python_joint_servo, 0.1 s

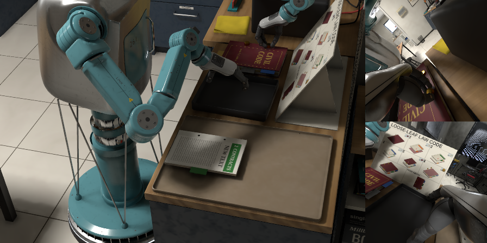R joints 56 25 -62 129 24 -95 84, 443 -21 103, 1 33 -94, 100 -3 0, 96, tips 15 -12 123, 21 106 124, 4 106 125. L joints 91 30 -97 47 105 -111 -160, 512 325 47, -1 0 -100, 100 3 -1, 11, tips 15 -35 124, 24 -61 125, 6 -59 124. Torso joints 256. Base. Camera 806 -1446 1143, -27 73 -63, 95 30 -5
right.servo_j([0.974, 0.442, -1.075, 2.252, 0.418, -1.666, 1.465])
right.gripper.move(0.096)
right.move_thumb(0.015, -0.012, 0.123)
right.move_index(0.021, 0.106, 0.124)
right.move_middle(0.004, 0.106, 0.125)
left.servo_j([1.583, 0.524, -1.698, 0.823, 1.828, -1.946, -2.790])
left.gripper.move(0.011)
left.move_thumb(0.015, -0.035, 0.124)
left.move_index(0.024, -0.061, 0.125)
left.move_middle(0.006, -0.059, 0.124)
torso.move(0.256)
base.move(0.000, 0.000, 0.000)

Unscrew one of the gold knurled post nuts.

right.servo_j([0.974, 0.443, -1.074, 2.254, 0.419, -1.667, 1.465])
left.servo_j([1.555, 0.610, -1.629, 0.809, 1.994, -1.844, -2.412])
left.gripper.move(0.000)
left.move_thumb(0.017, -0.049, 0.120)
left.move_index(0.023, -0.054, 0.123)
left.move_middle(0.006, -0.056, 0.123)
